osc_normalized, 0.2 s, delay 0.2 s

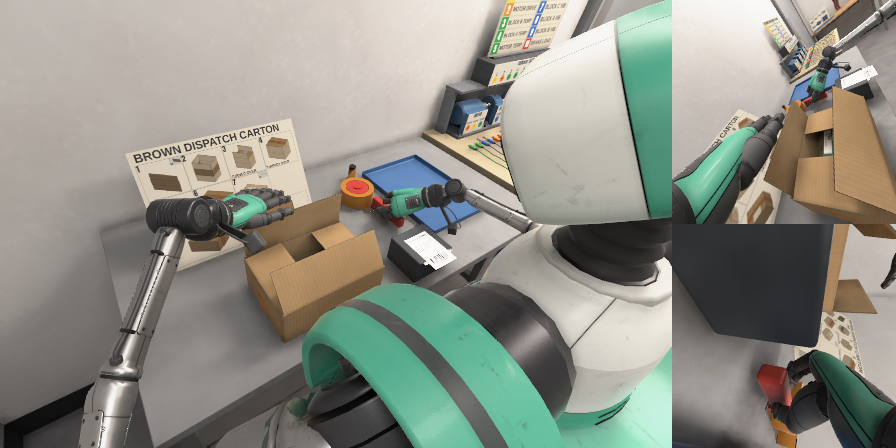R 563 -313 34, 76 -9 -64, 11 99 -1, 17, tips 15 30 124, 23 61 125, 6 62 125, -10 40 59, -21 39 53. L 463 140 215, 14 -19 -97, -50 83 -24, 30, tips 55 -104 74, 27 -144 96, 5 -153 102, -17 -145 97, -39 -123 85. Base. Camera 0 312 692, 59 -46 -66, -56 -83 7

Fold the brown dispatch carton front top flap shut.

[0.063, -0.007, 0.204, 0.000, 0.000, 0.000, 0.96, 0.000, 0.000, 0.000, 0.000, 0.000, 0.000, -0.004, -0.007, -0.005, 0.000, 0.000, 0.000, 0.000, 0.000, 0.000, 0.000, 0.000, 0.000, 0.000, 0.000, 0.000, 0.39, 0.000, 0.000, 0.000, 0.000, 0.000, 0.000, 0.000, 0.000, 0.000, 0.000, 0.000, 0.000, 0.000, 0.000, 0.000, 0.000, 0.000, 0.000]
